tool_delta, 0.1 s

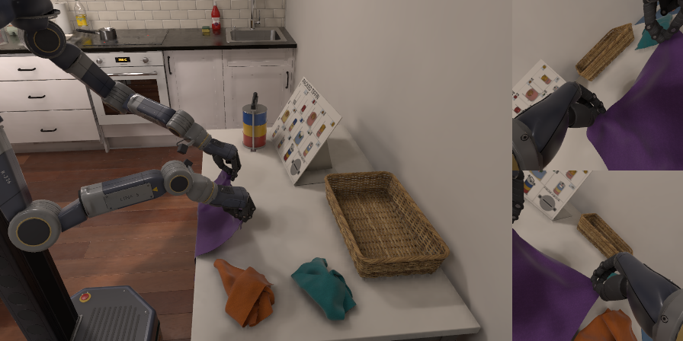R -40 649 740, 22 97 6, 93 -23 30, 0, tips 16 48 121, 23 55 124, 6 55 124, -10 43 56, -22 42 51. L -77 661 958, 24 97 -4, -96 25 15, 0, tips 16 -61 116, 24 -50 124, 5 -41 118, -10 -43 56, -22 -42 51. Base. Camera 1604, 0 55 83, 100 0 0

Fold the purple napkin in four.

R498508512501500500500t500509496i499494498m500495497r500499500l500500500 L498494512499500500500t504488492i495513493m500501499r500500500l500500500 B500500500
